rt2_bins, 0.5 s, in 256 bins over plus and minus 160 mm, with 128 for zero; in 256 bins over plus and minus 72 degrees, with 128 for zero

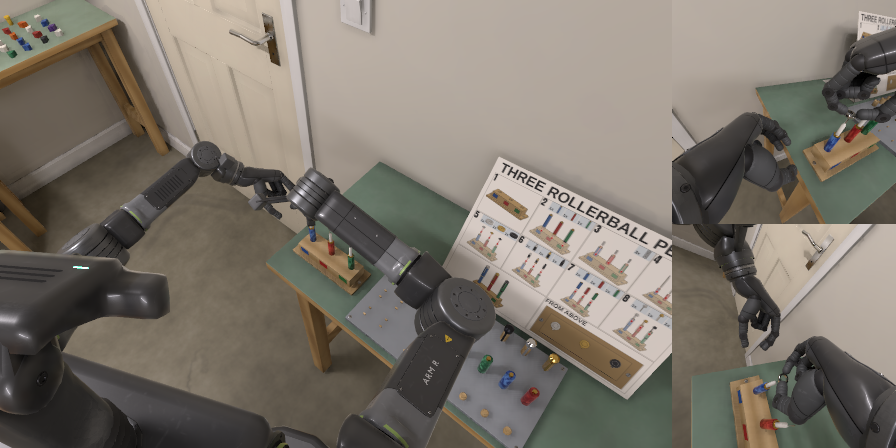R 570 4 121, 4 2 -100, 92 39 5, 5, tips 18 32 107, 18 59 108, 7 45 63, -10 43 57, -22 42 51. L 615 90 59, -37 -56 -74, -84 54 1, 30, tips 15 -25 124, 23 -69 125, 6 -69 125, -10 -40 66, -21 -39 60. Base. Camera 17 -259 868, 57 21 -79, 29 -96 -5

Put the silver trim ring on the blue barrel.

0 128 128 123 129 128 128 250 128 126 128 127 130 128 128 127 131 128 127 130 128 127 130 128 128 128 128 128 128 175 128 128 128 128 128 128 128 128 128 128 128 128 128 128 128 128 128 128
